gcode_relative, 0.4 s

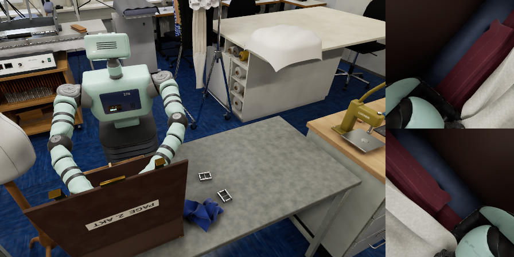R 638 -134 43, -48 -6 -87, 87 12 -49, 0, tips 13 29 105, 18 41 105, 4 40 106. L 614 55 45, -47 -6 -88, -87 -11 48, 0, tips 13 -30 104, 18 -40 105, 3 -41 106. Base. Camera 1244 62 935, -77 21 -61, 27 96 -2

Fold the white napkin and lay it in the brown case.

T1 G91 G1 X1.8 Y-0.1 Z0.3 A0.2 B-0.4 C0.0 S0.4
T2 G91 G1 X1.1 Y-0.1 Z-0.4 A-0.1 B-0.6 C0.0 S0.0
